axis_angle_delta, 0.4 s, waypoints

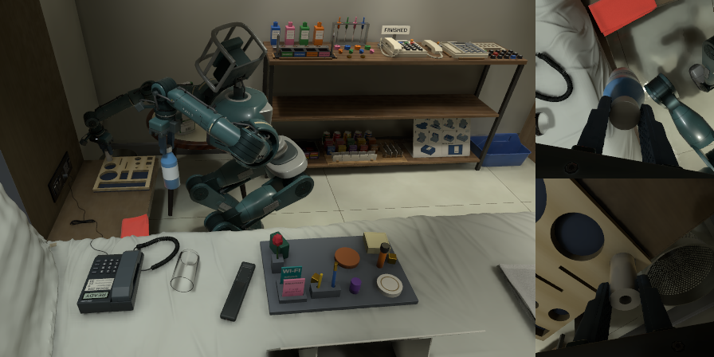R 532 -494 468, -18 -18 -97, 67 -74 1, 28. L 366 213 855, 6 -8 -100, -77 -64 0, 29. Base. Camera 569 1348 1547, -37 -72 -59, -90 43 4

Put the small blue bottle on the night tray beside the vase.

right rotation: -0.39 -0.73 -0.56 0.1; gripper: 4.3
left position: 0.0 0.0 0.1; gripper: 2.4
base: 0.0 0.0 0.0
